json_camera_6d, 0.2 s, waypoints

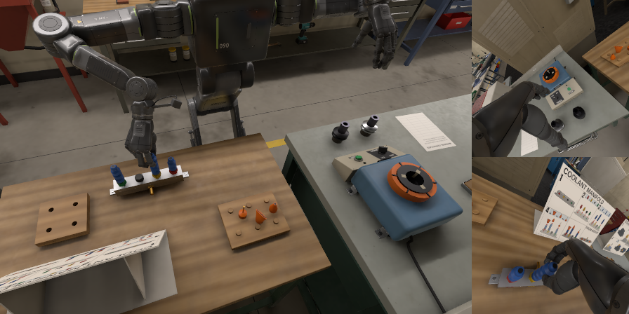R -270 9 828, -2 64 77, -11 76 -64, 17, tips 14 28 123, 24 61 125, 5 60 123, -10 43 56, -22 42 51. L 417 -329 826, -6 62 78, -33 -75 57, 96, tips 15 12 123, 21 -106 124, 4 -106 125, -13 -107 122, -28 -104 102. Base. Camera 1640, 6 -62 -78
{"right": {"position": [-0.270, 0.009, 0.828], "rotation": [0.994, 0.095, -0.051, -0.106, 0.765, -0.635], "gripper": 0.017, "thumb": [0.014, 0.028, 0.123], "index": [0.024, 0.061, 0.125], "middle": [0.005, 0.060, 0.123], "ring": [-0.010, 0.043, 0.056], "little": [-0.022, 0.042, 0.051]}, "left": {"position": [0.417, -0.329, 0.826], "rotation": [-0.944, 0.221, -0.246, -0.326, -0.752, 0.573], "gripper": 0.096, "thumb": [0.015, 0.012, 0.123], "index": [0.021, -0.106, 0.124], "middle": [0.004, -0.106, 0.125], "ring": [-0.013, -0.107, 0.122], "little": [-0.028, -0.104, 0.102]}, "base": [0.000, 0.000, 0.000]}

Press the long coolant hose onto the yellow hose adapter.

{"right": {"position": [-0.272, 0.012, 0.836], "rotation": [0.994, 0.100, -0.050, -0.109, 0.774, -0.624], "gripper": 0.003, "thumb": [0.018, 0.057, 0.113], "index": [0.022, 0.047, 0.120], "middle": [0.005, 0.048, 0.119], "ring": [-0.010, 0.043, 0.056], "little": [-0.021, 0.041, 0.052]}, "left": {"position": [0.416, -0.328, 0.825], "rotation": [-0.944, 0.222, -0.245, -0.326, -0.752, 0.572], "gripper": 0.096, "thumb": [0.015, 0.012, 0.123], "index": [0.021, -0.106, 0.124], "middle": [0.004, -0.106, 0.125], "ring": [-0.013, -0.107, 0.122], "little": [-0.028, -0.104, 0.102]}, "base": [0.000, 0.000, 0.000]}
